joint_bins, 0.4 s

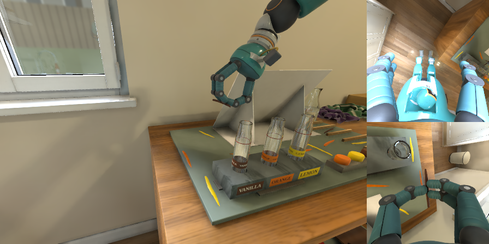R joints 17 124 -36 115 -23 41 102, 354 -394 204, 26 49 -83, 47 69 55, 0, tips 0 -10 129, 12 6 131, -12 7 131. L joints 122 32 -67 72 -69 107 -19, 440 -22 427, 0 0 -100, 0 -100 0, 126, tips 0 75 145, 12 -74 147, -12 -74 147. Torso joints 479. Base. Head -46 21. Camera 173 -67 292, 65 -67 -36, -72 -70 0

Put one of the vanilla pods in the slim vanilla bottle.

148 142 96 139 173 117 124 1 128 128 128 128 128 128 128 126 128 128 128 128 128 128 128 128 255 128 128 128 128 128 128 128 128 128 128 128 128 128 128 128
